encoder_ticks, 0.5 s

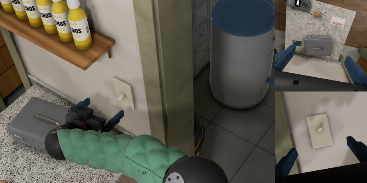R joints 131 -12 -112 100 -126 73 -63, 692 385 1195, 93 16 -34, -18 98 0, 110. L joints 20 133 -6 98 133 -100 2, 475 657 1424, 0 0 -100, 0 100 0, 110. Torso joints 617. Camera 132 -333 2236, 48 48 -74, 62 -78 -10
3542,1917,773,3181,616,2875,1333,110,2276,3565,1982,3166,3564,911,2073,110,617

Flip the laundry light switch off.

done
